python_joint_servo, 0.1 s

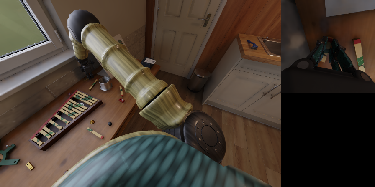R joints 113 0 -5 63 5 -39 92, 997 -265 756, 19 -3 -98, -98 11 -19, 16. Torso joints 549. Base. Head -46 49. Camera 105 -56 1394, 46 -47 -76, -72 -70 0
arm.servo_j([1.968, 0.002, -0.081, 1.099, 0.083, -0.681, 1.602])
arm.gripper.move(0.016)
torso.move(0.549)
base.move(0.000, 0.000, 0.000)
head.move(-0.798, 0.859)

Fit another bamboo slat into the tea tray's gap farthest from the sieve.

arm.servo_j([1.972, 0.001, -0.081, 1.103, 0.083, -0.681, 1.602])
arm.gripper.move(0.009)
